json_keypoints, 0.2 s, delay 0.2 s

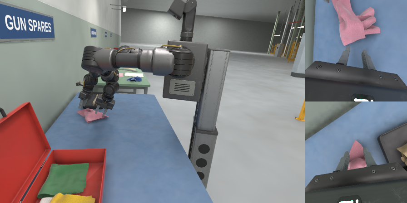R 725 -144 859, 34 1 -94, 1 -100 0, 42. L 536 -22 876, 43 -17 -89, -89 -27 -38, 36. Base. Camera 70 1039 1351, 12 -94 -32, -99 -15 7
{"right": {"points": [683.8, -144.5, 971.9, 724.5, -112.5, 859.3, 725.4, -174.6, 859.1]}, "left": {"points": [484.0, -1.7, 982.0, 511.1, -29.6, 865.0, 560.9, -14.6, 886.5]}, "base": [0.0, 0.0, 0.000]}

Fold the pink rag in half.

{"right": {"points": [685.3, -144.0, 959.9, 726.1, -112.0, 847.3, 727.0, -174.1, 847.1]}, "left": {"points": [470.4, 6.1, 967.7, 510.5, -24.7, 855.7, 555.7, -21.8, 883.7]}}
